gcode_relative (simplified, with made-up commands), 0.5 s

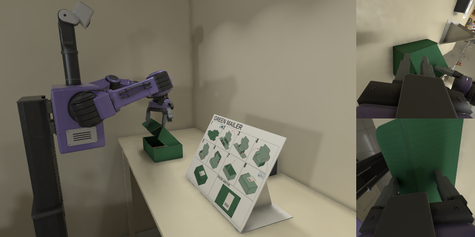R 443 92 172, -20 2 -98, 98 -9 -20, 81. L 602 245 159, -9 -74 -67, -8 -66 74, 26. Base. Camera -30 -1139 476, 44 88 -21, 89 -45 -4

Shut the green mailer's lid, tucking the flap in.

T1 G91 G1 X-3.2 Y0.4 Z-15.9 A-1.4 B-14.8 C0.1 S69.7
